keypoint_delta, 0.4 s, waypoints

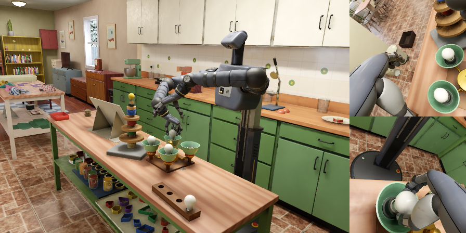R 5 521 1547, -2 100 1, 99 1 12, 39, tips 15 19 124, 23 72 126, 6 72 124, -10 43 56, -22 42 51. L -21 346 1304, 0 100 0, 99 0 -15, 96, tips 15 22 117, 21 -116 118, 4 -117 119, -12 -117 116, -28 -112 97. Base. Camera 663, 1 26 97, 100 -3 0

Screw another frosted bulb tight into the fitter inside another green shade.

R499500501501500527503500469t500499500i500501500m500501500r500499500l501500500 L500500500t501500500i500499500m500500500r500500500l500498498 B500500500
